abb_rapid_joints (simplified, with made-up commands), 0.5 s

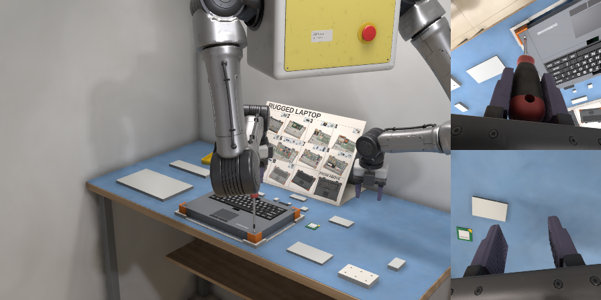R joints -35 25 -16 114 1 -69 66, 171 -281 119, 14 -11 -98, -62 -79 0, 52. L joints -22 3 -31 121 -10 -101 110, 207 78 212, 0 1 -100, 99 -14 0, 31. Torso joints 655. Base. Camera -1154 623 829, 89 -30 -34, -32 -95 -1
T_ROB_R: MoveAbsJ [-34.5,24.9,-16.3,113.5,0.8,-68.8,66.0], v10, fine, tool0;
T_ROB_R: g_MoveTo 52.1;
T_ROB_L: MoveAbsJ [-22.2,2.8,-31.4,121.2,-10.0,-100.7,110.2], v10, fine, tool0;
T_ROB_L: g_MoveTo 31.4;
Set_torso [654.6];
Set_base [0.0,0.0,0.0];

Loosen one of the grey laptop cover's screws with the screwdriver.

T_ROB_R: MoveAbsJ [-34.4,24.9,-16.3,113.4,0.8,-68.7,65.9], v10, fine, tool0;
T_ROB_L: MoveAbsJ [-7.5,19.0,-50.1,121.5,6.1,-102.4,66.0], v150, fine, tool0;
T_ROB_L: g_MoveTo 0.0;
Set_base [-0.1,-0.1,0.0];
